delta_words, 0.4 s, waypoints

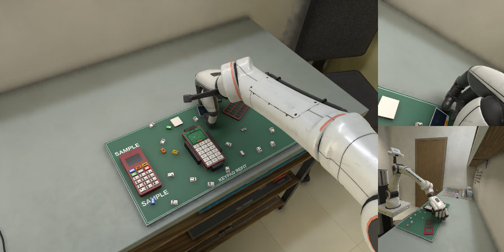R 78 679 618, -1 100 4, -22 -4 97, 25, tips 24 34 155, 24 99 157, 9 62 105, -14 57 94, -30 56 84. Base. Camera 688, 3 77 63, 100 -5 0

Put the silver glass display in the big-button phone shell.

R up 1 tipaway 0 close 9t501506500i500494500m500500500r500500500l500500500 B499500500
